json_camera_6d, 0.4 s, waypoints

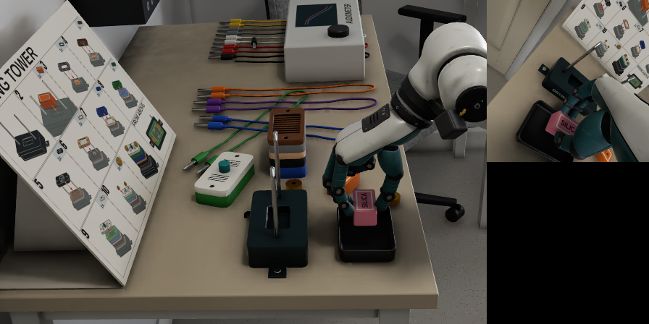R 160 53 935, 8 83 56, -99 2 13, 25, tips 15 27 124, 24 67 126, 6 67 125, -10 42 56, -22 42 51. Base. Camera 1441, -8 -87 -50
{"arm": {"position": [0.160, 0.053, 0.935], "rotation": [-0.096, 0.561, -0.822, -0.992, 0.015, 0.126], "gripper": 0.025, "thumb": [0.015, 0.027, 0.124], "index": [0.024, 0.067, 0.126], "middle": [0.006, 0.067, 0.125], "ring": [-0.010, 0.042, 0.056], "little": [-0.022, 0.042, 0.051]}, "base": [0.000, 0.000, 0.000]}

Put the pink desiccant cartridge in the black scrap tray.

{"arm": {"position": [0.164, 0.075, 0.951], "rotation": [-0.096, 0.561, -0.822, -0.992, 0.016, 0.126], "gripper": 0.011, "thumb": [0.016, 0.043, 0.120], "index": [0.022, 0.058, 0.123], "middle": [0.006, 0.060, 0.123], "ring": [-0.011, 0.042, 0.057], "little": [-0.022, 0.042, 0.051]}, "base": [0.000, 0.000, 0.000]}
